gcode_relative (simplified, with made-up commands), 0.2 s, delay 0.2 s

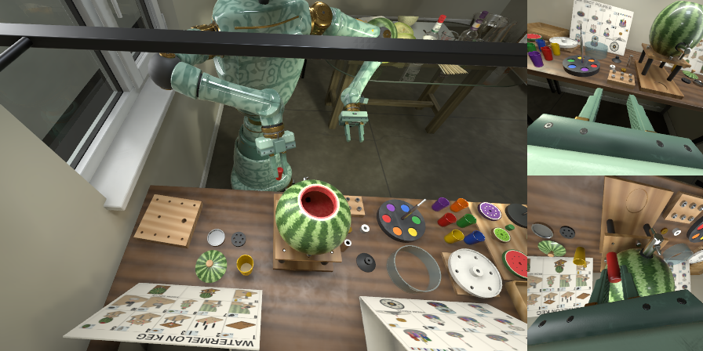R 586 -167 266, 56 -4 -82, 6 100 -1, 20. L 479 246 146, 87 -39 -31, -42 -91 -2, 44. Base. Camera 958 -393 877, -51 23 -83, 40 92 1

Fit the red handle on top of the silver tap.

T1 G91 G1 X12.4 Y30.2 Z0.3 A-0.3 B-0.3 C-2.3 S11.7
